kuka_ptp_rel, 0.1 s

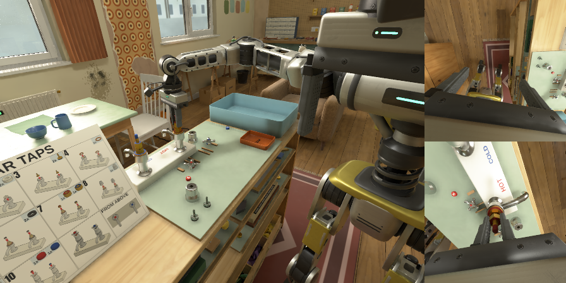R joints 57 102 -62 84 -83 86 -18, 288 -618 166, 0 0 -100, 3 -100 0, 21. L joints 132 10 -101 78 -50 96 -114, 404 -1 390, 0 0 -100, 0 -100 0, 110. Torso joints 467. Base. Camera 649 60 513, -53 -68 -50, -78 63 -4

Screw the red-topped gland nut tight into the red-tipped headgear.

R: PTP_REL {A1 0.25, A2 -0.01, A3 0.28, A4 -0.04, A5 -0.13, A6 0.52, A7 11.54}
R: GRIP(0.4)
L: PTP_REL {A1 0.16, A2 -0.11, A3 0.11, A4 -0.44, A5 0.13, A6 0.36, A7 -0.16}
SET_torso({t1 -2.6})
